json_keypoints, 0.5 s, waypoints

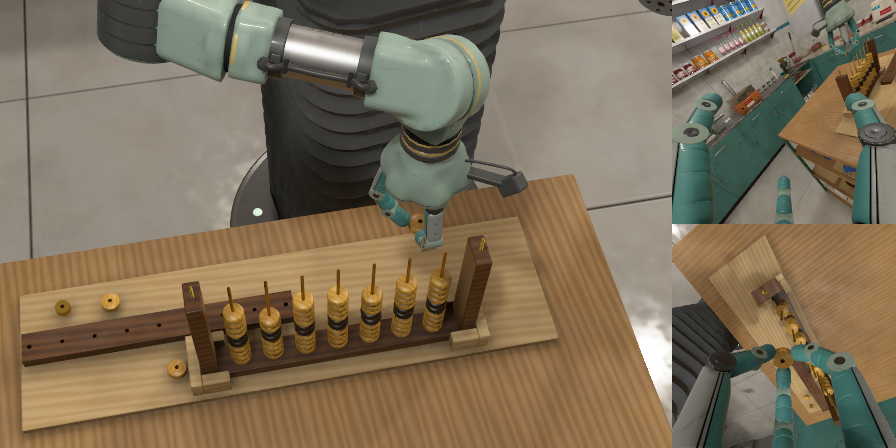R 519 -127 1087, 0 0 -100, 38 -92 0, 20, tips 0 -19 146, 15 9 146, -16 8 146. L 463 328 1140, 67 -74 -7, -74 -67 -4, 142, tips 0 82 147, 71 -41 147, -71 -41 147. Camera 1042 -401 2013, -50 17 -85, 31 95 0
{"right": {"points": [518.4, -127.8, 1206.7, 511.2, -108.7, 1086.8, 526.7, -146.0, 1086.7], "thumb": [0.0, -19.4, 146.0], "index": [15.2, 8.5, 145.7], "middle": [-15.5, 8.3, 145.7]}, "left": {"points": [381.9, 416.0, 1148.5, 402.9, 273.2, 1137.2, 522.6, 382.3, 1143.2], "thumb": [0.0, 82.0, 146.6], "index": [71.1, -41.0, 146.5], "middle": [-71.1, -41.0, 146.5]}}

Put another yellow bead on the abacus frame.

{"right": {"points": [525.8, -176.9, 1195.1, 520.6, -165.4, 1075.1, 530.7, -189.5, 1075.1], "thumb": [0.0, -15.1, 144.4], "index": [10.2, 5.0, 143.0], "middle": [-11.4, 4.5, 143.6]}, "left": {"points": [382.1, 416.0, 1148.4, 403.2, 273.2, 1137.2, 522.8, 382.4, 1143.1]}}
